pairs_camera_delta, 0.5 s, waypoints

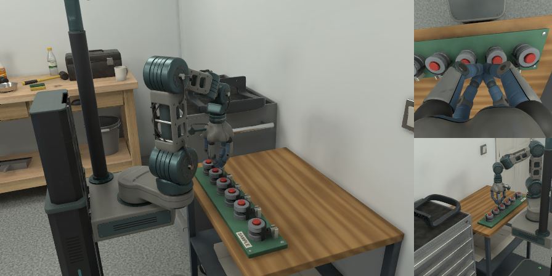R 43 87 1323, 3 92 39, 52 -35 78, 1, tips 0 -10 159, 10 0 159, 0 10 159, -10 0 160. Base. Camera 714, -3 -92 -39

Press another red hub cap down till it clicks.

position x=-11 y=+17 z=+44 rotation rx=+0.2 ry=-0.2 rz=+0.2 grip=-1 thumb thumb_x=+0 thumb_y=+5 thumb_z=-3 index index_x=-7 index_y=+0 index_z=-4 middle middle_x=+0 middle_y=-9 middle_z=-5 ring ring_x=+9 ring_y=+0 ring_z=-5 | base forward=+0 left=+0 turn_left=+0.0
